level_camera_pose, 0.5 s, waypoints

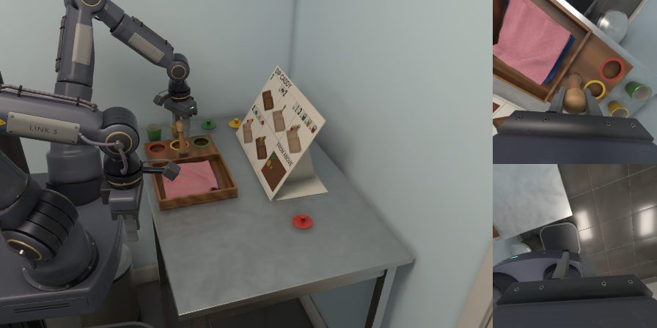R -210 629 691, 0 100 0, 9 0 -100, 22. L -195 778 1336, 0 100 0, -73 0 69, 34. Base. Camera 900, 1 56 83, 100 -2 0
R448657423500600500509500400022 L451694584500600500427500569034 B500500500

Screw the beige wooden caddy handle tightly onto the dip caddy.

L451694584500600500531500595024
